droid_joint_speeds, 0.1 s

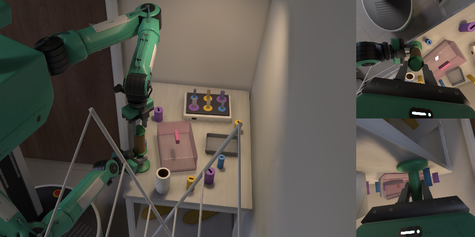R joints 59 4 -101 94 -157 23 -141, 417 287 54, 12 87 -47, -99 14 0, 29. L joints 100 67 -101 133 91 -86 50, 419 283 232, 0 0 -100, 27 96 0, 41. Torso joints 659. Base. Camera 1033 -545 1334, -33 61 -72, 86 51 3

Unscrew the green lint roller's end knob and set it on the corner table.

[0.01, 0.00, 0.00, 0.00, 0.01, 0.00, 0.00, 0.99, -0.09, 0.02, 0.11, 0.03, -0.06, -0.04, -2.05, 0.63, -0.003, 0.000, 0.000, 0.00]
